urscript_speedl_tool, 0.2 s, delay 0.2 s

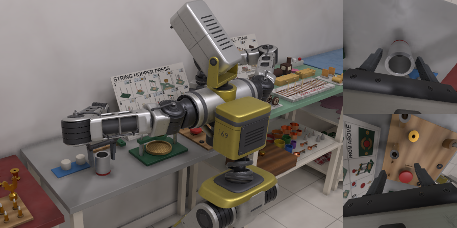R 161 735 1693, 0 100 0, 93 0 -37, 68. L -243 798 1292, 0 100 0, -78 0 -62, 81. Base. Camera 854, 1 42 91, 100 -3 0

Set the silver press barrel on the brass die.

speedl(in_tool([0.000, 0.000, 0.000, 0.00, 0.00, 0.00]), a=5) # right
rq_move(98) # right
speedl(in_tool([0.000, 0.000, 0.000, 0.00, 0.00, 0.00]), a=5) # left
rq_move(147) # left
set_base([0.000, 0.000, 0.00])
